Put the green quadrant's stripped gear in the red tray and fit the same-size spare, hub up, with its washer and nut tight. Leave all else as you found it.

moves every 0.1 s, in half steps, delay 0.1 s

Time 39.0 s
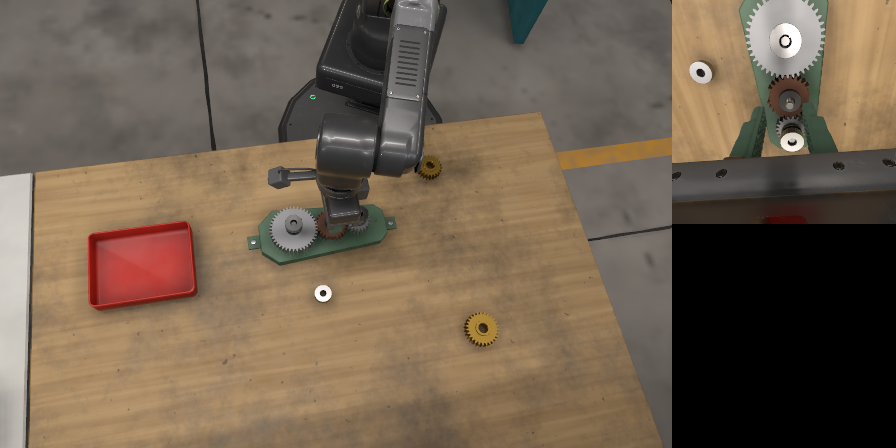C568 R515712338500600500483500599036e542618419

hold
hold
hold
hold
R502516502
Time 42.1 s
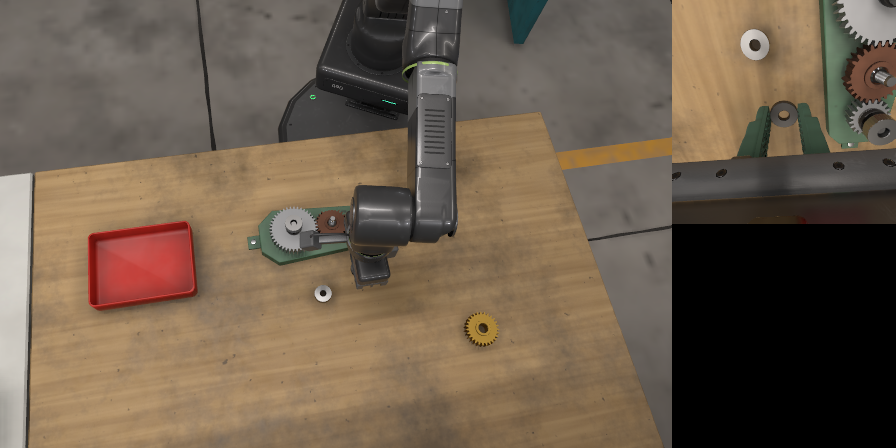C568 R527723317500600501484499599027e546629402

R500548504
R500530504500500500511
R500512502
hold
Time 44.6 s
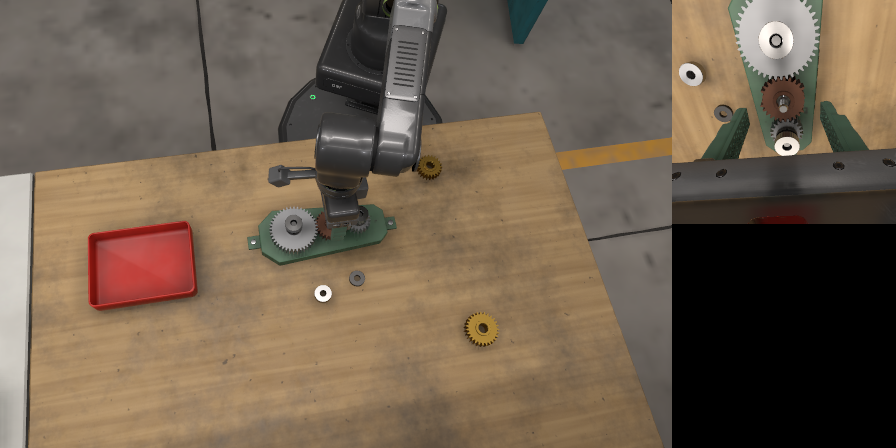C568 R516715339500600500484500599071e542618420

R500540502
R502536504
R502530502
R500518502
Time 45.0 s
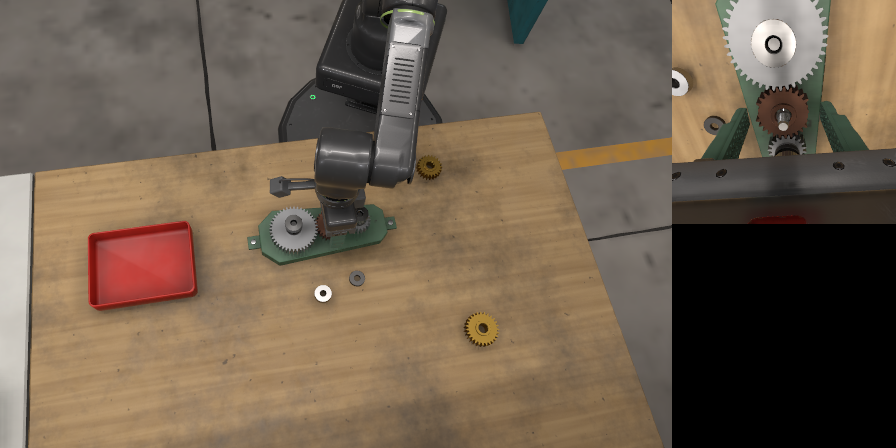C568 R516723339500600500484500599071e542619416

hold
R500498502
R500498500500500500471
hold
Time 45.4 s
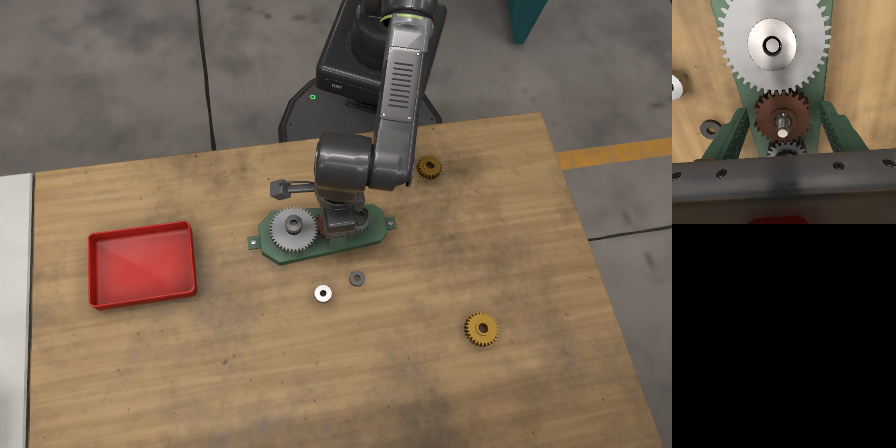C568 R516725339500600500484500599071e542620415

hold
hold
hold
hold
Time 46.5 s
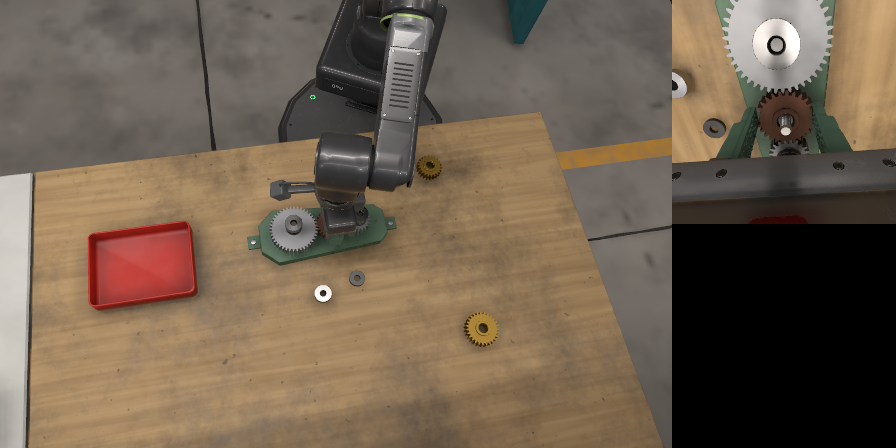C568 R516723339500600500484501599053e542620415

R494436504
R466442496
R433458487
R409478484
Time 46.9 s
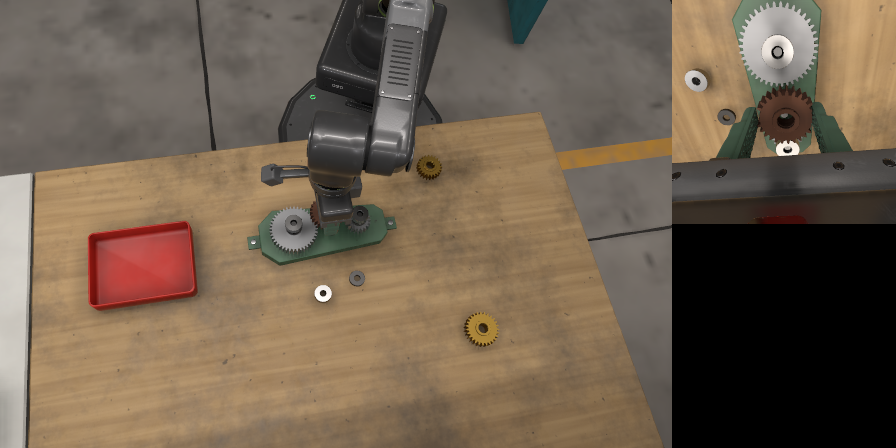C568 R511711338500600500484500599053e541618419

R399488483
R393494483
R393496481
R393498481
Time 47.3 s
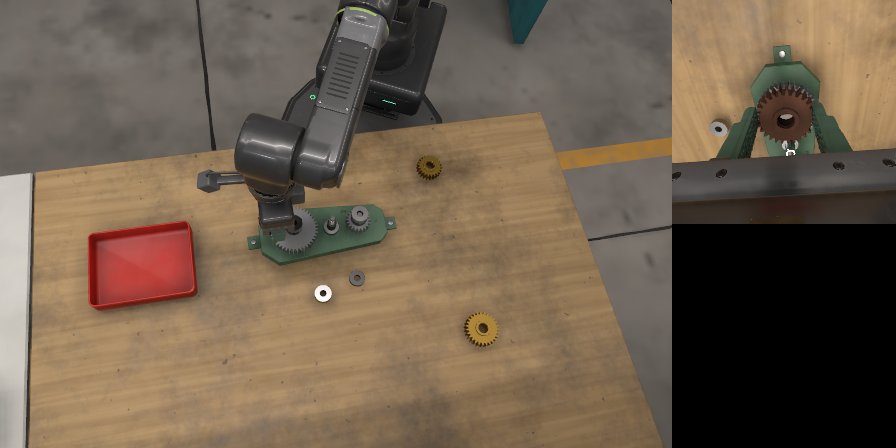C568 R489709334501600500484500599053e532622413

R395500483
R395504483
R395508481
R395512481
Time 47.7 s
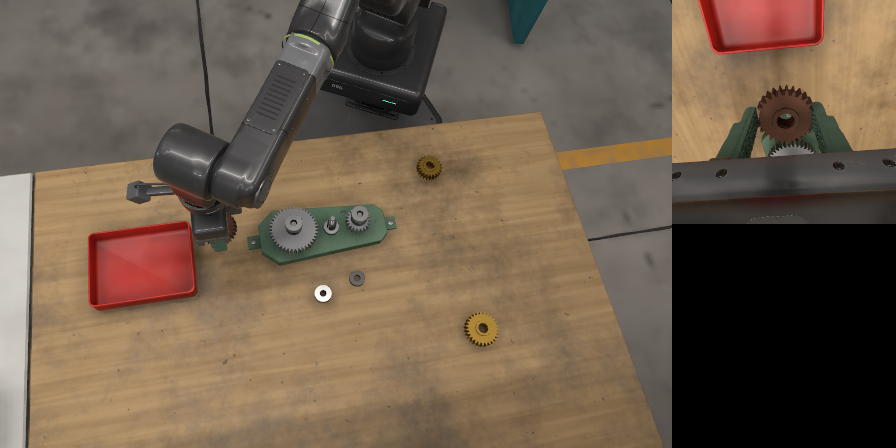C568 R466710330501600500484500599053e520631405

R397512483
R397514483
R405516484
R437526489
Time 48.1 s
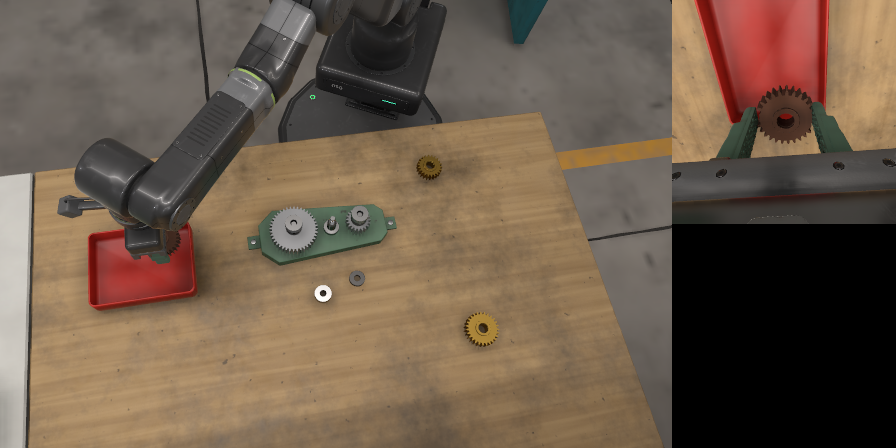C568 R443714326501600500484500599053e506645396

R472534495
R496522500
R502506502
hold
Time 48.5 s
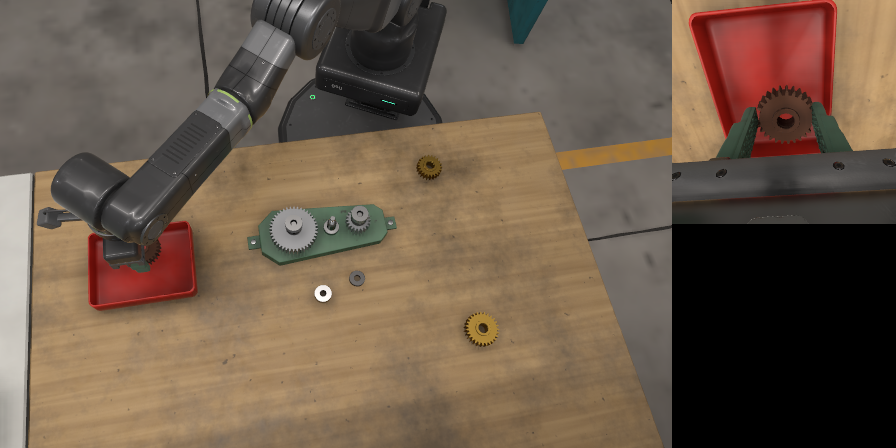C568 R437720324501600500484500599053e500654392

hold
hold
hold
R504496500
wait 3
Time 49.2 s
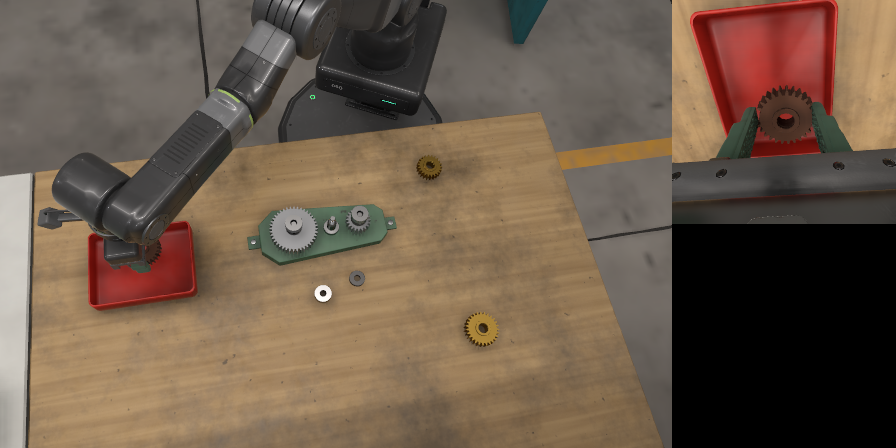C568 R437720324501600500484500599053e500654392

R504514500
R504530498
R504540498
R502536498500500502500
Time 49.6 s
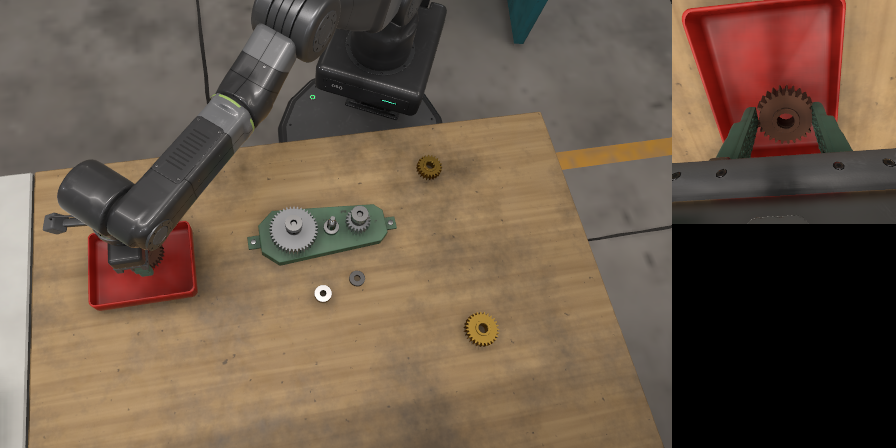C568 R438724324501600500484500599053e500654392

R502532500
R502524500500500500510
R502512502
hold
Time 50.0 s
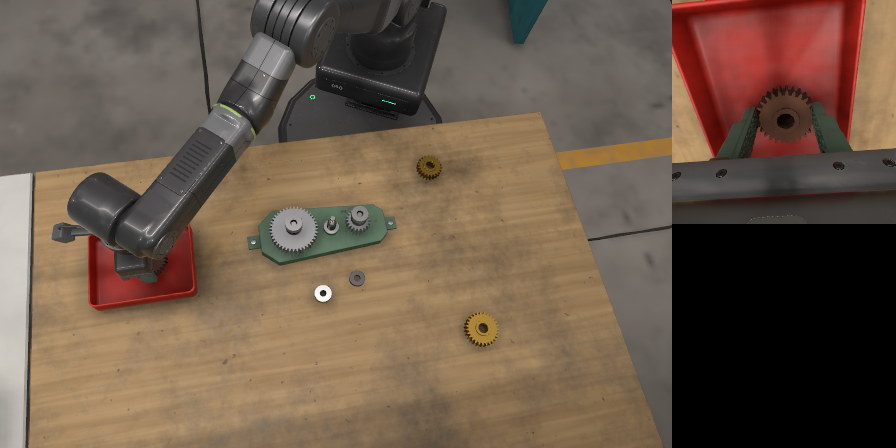C568 R438731323500600500484500599054e500656391

hold
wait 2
R502486502
R502472502
R502460500
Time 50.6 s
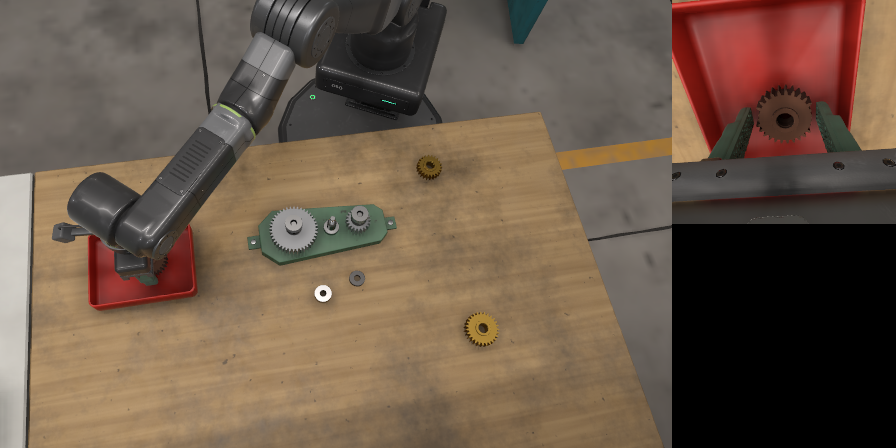C568 R438730323500600500484500599063e500656391

R508454500498500502500
R530450493490500504500
R557450485480498507500
R583458478472498511500
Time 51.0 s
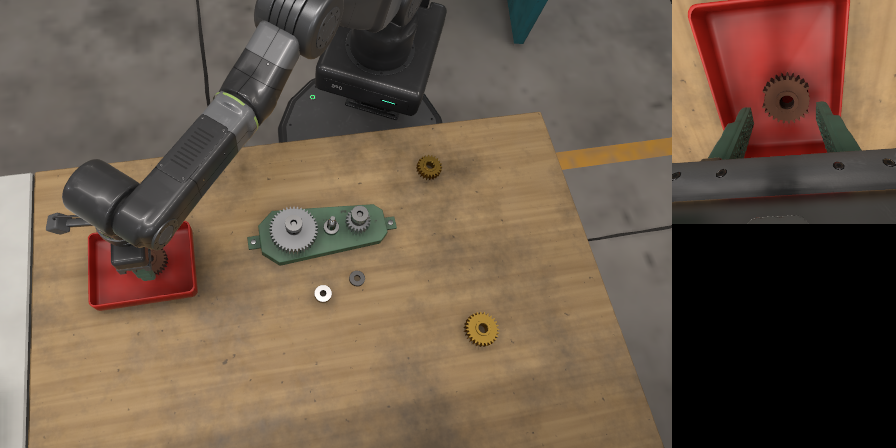C568 R440721323499600497484502599063e502651393

R595468476469500513503
R601474473467500514500
R601474473465500514500
R601474473465500514500
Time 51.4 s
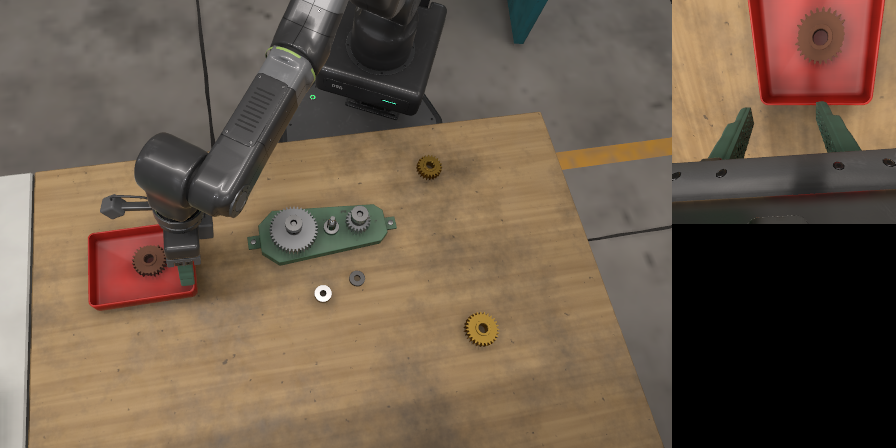C568 R459714317490596475482523596063e518633404

R601474475467500514500
R601476475468500511500
R603480475472500507500
R607488477482498499500
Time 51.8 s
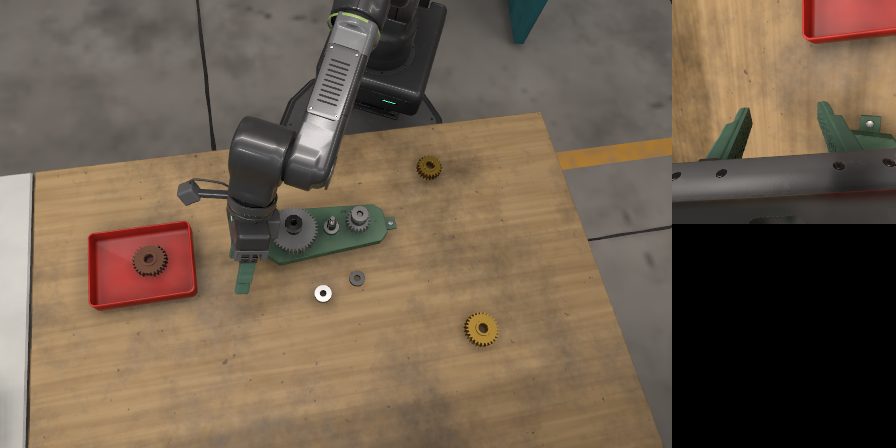C568 R480709311481586453479544588066e532622414

R609494479492496492503
R609496479498496490500
R609498481499496488504
R609500481497496488500
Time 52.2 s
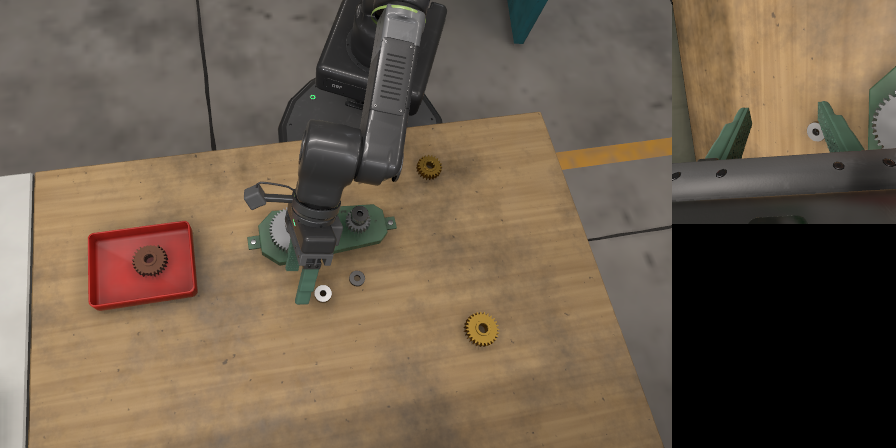C568 R504708306484582445479552583069e541619417

R609500481497496488500
R609504481504496490500
R607508483512498491500
R606514487522498493500
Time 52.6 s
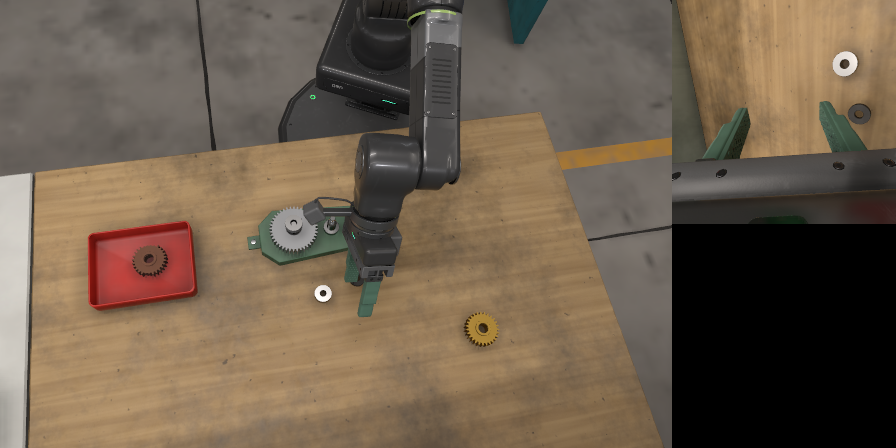C568 R527708302492583445481553583070e548619416

R604514489530500495503
R604518491536500496500
R604520491538500496500
R604520491536500494500
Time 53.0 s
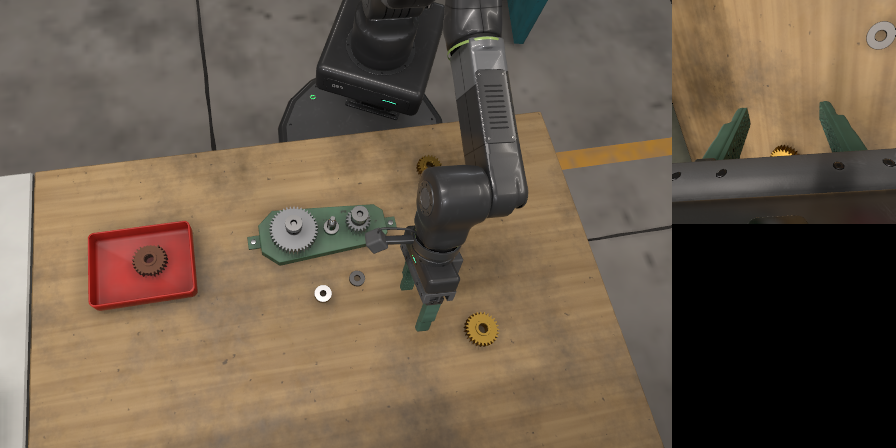C568 R550712299495593463483536592070e557625407

R602518491536500494504
R600518494536500496500
R592520494534498496500
R560530495522498497500
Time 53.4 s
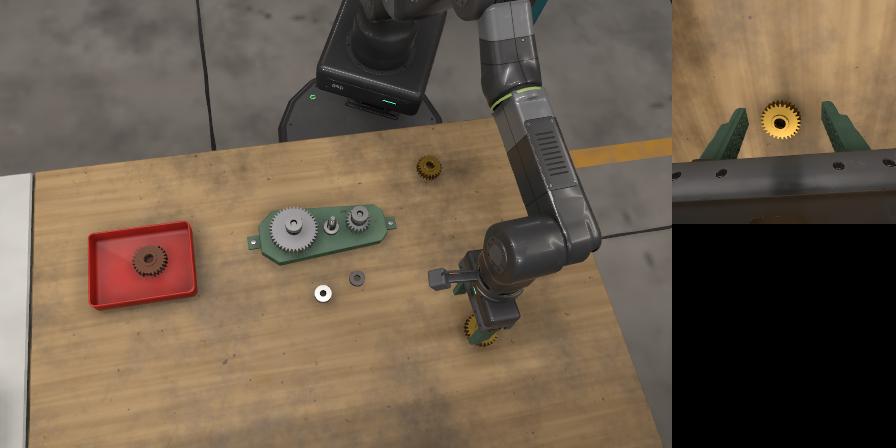C568 R572716296498599490484510598074e567638393

R526536499510500498500
R504524504
hold
hold
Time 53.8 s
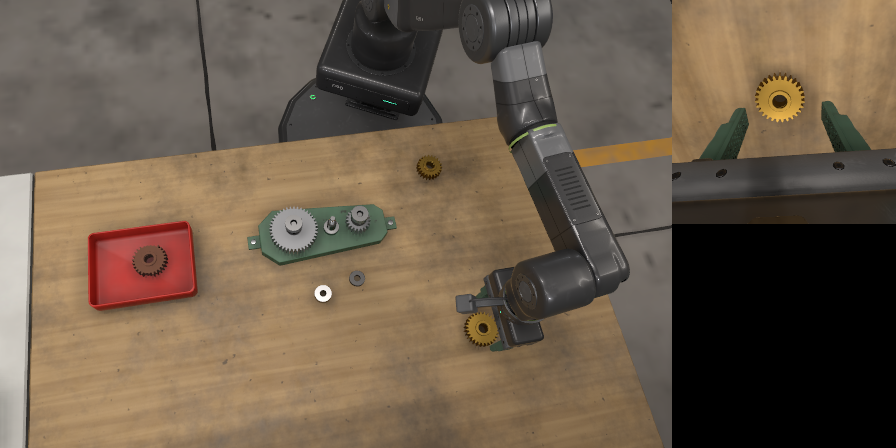C568 R581723296499600500484500599074e572647386

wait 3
R496498502
R494498502
hold
hold
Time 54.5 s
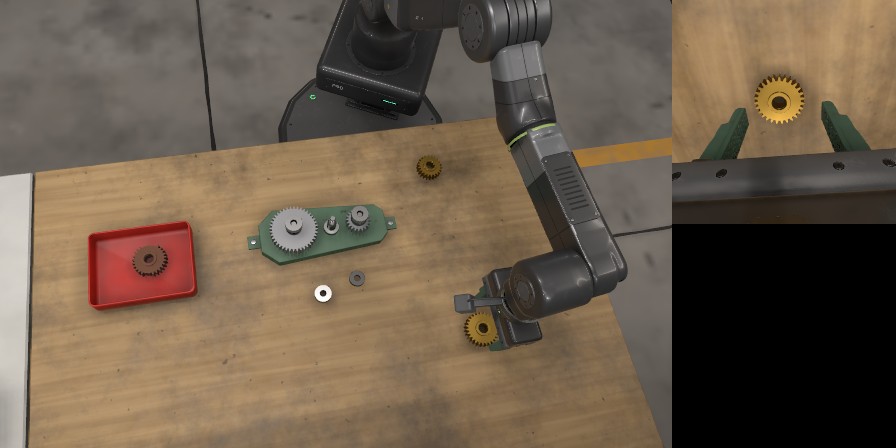C568 R580723296500600500484500599074e571647387

hold
R498514498500504500500
R498532494500506498500
R498544496
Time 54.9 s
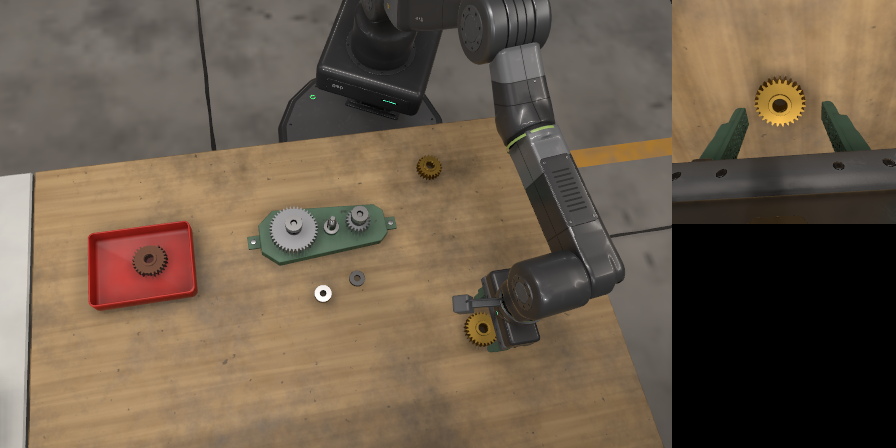C568 R580725295500600500485500599074e571647386

R498540500500502500500
R500524502
hold
hold
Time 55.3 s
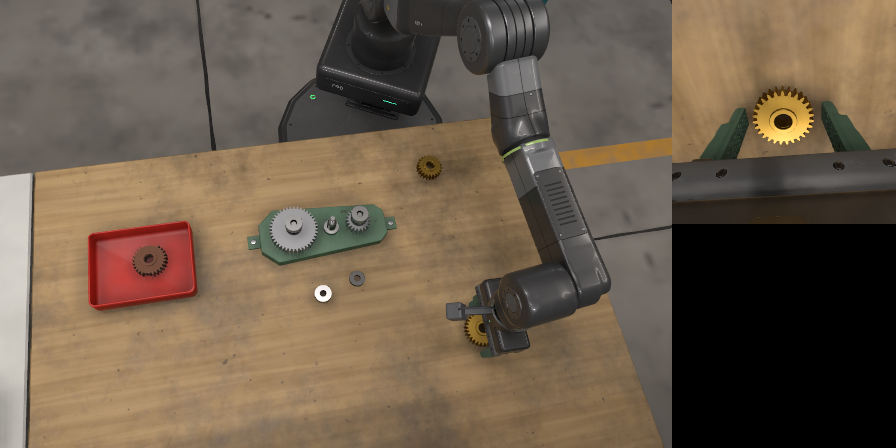C568 R580732295500600500487500599074e572650384

R498498502500500500477
R498498502
hold
hold
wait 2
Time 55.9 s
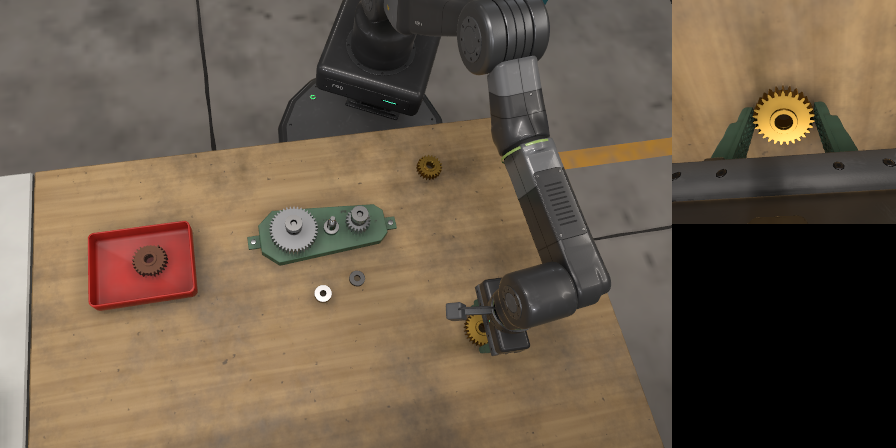C568 R580732295500600501487499599058e572650384

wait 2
R500486502498500500490
R496472504
R477452517
R453438532
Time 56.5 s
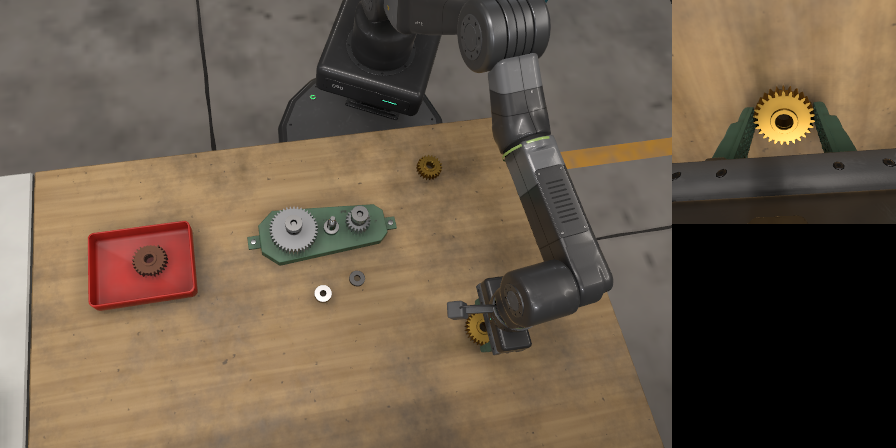C568 R580730295500600500487500599058e572649385

R432436547
R423446558502498500500
R417450560
R417452560
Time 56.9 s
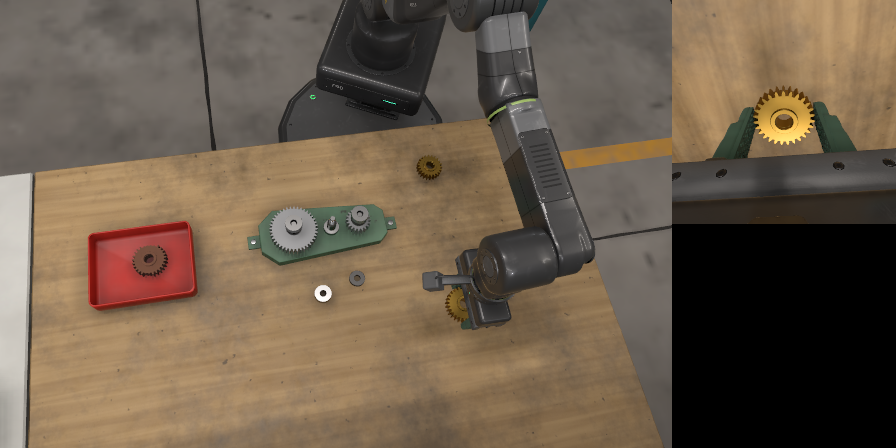C568 R567718304500600500486500599058e564637394

R413458560
R411466562500498500500
R409474564
R409482564
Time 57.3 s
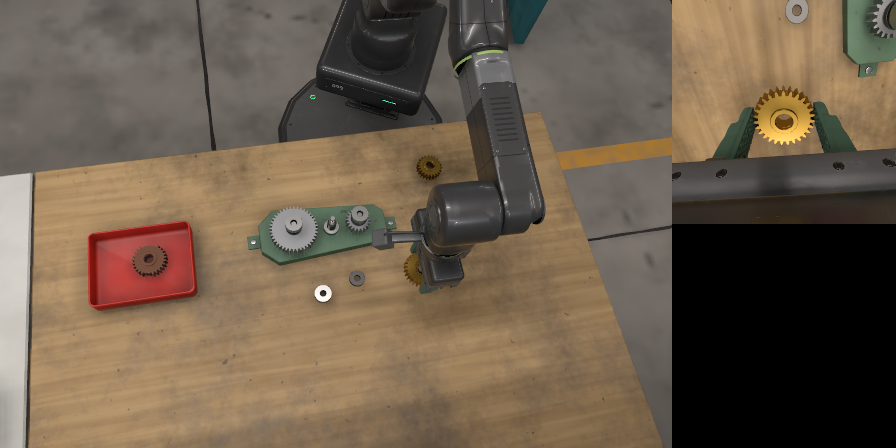C568 R549710316500600500485500599058e555626405

R409492564
R409498564
R409500564
R415502562500498500500
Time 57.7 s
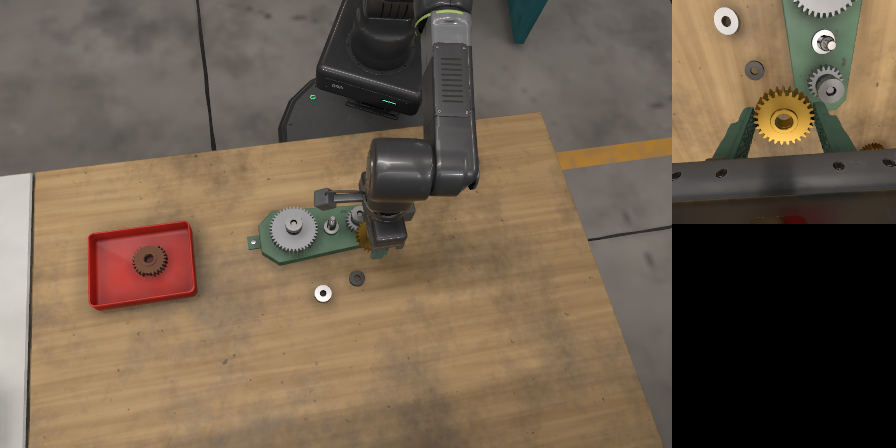C568 R529709330500600500485500599058e547620415

R440514545
R469524523
R490520508
hold
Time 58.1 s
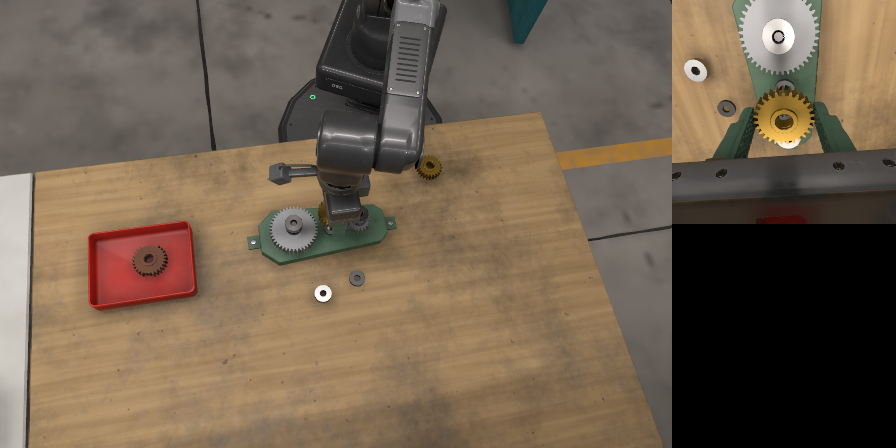C568 R516712339501600500484500599058e542617420

hold
R500496502
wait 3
R502498500
hold
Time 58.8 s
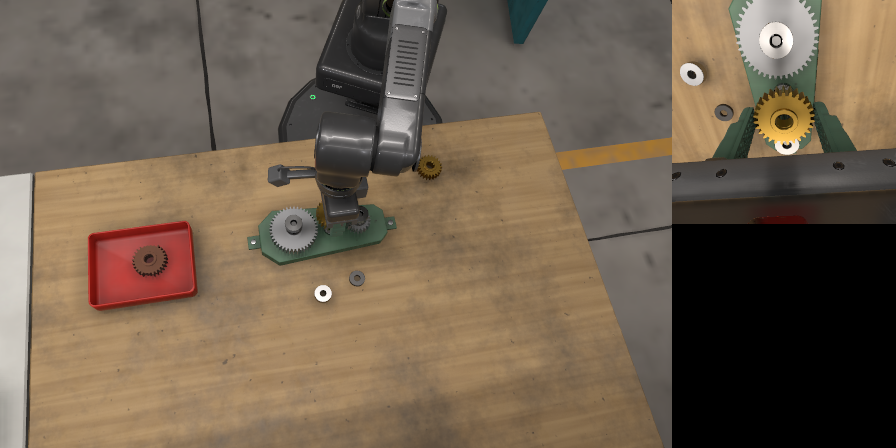C568 R515713339500600500484500599058e542617420

hold
hold
R500498502500502500500
R498502502500508502500
R498506502500510502500
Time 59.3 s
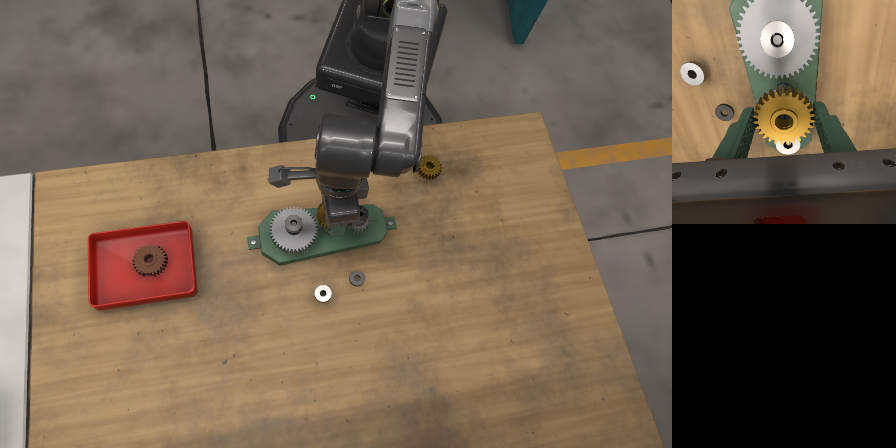C568 R516713339500600500485500599058e542618420

R500508502
R500508502
R500508502
R500508502
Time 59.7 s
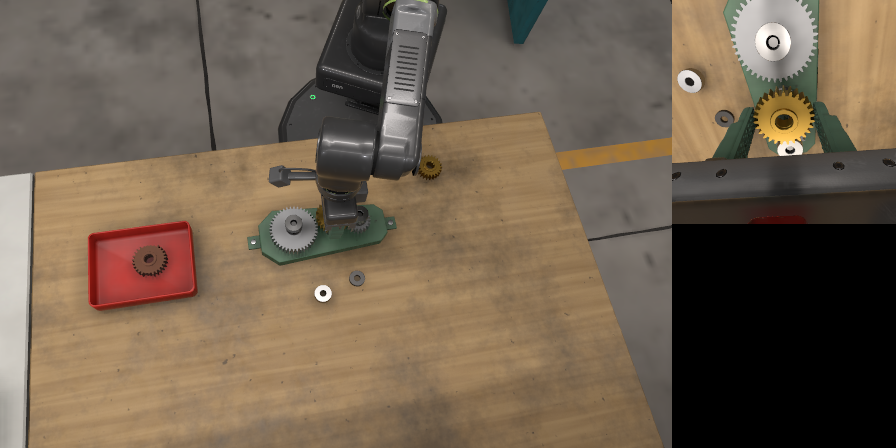C568 R515716339500600501489499599058e542618419

R500508502
R500508502
R500508504
R500508504
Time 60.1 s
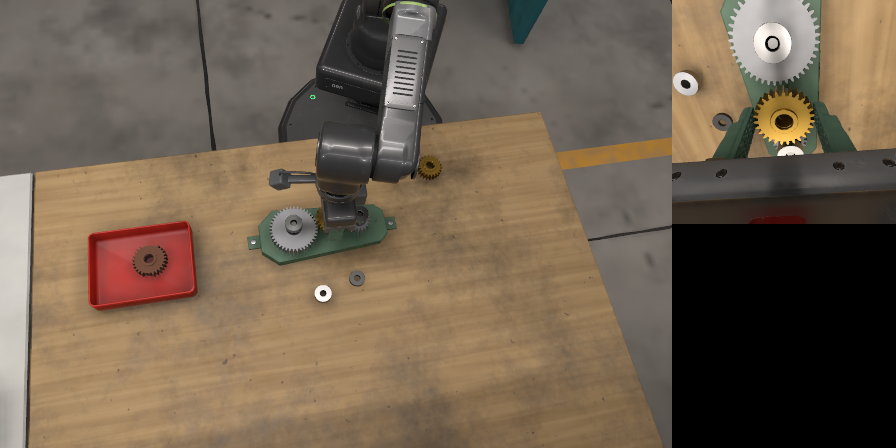C568 R515718339500600500489500599058e542619418

R500508502
R500508500
R500508502
R500508502
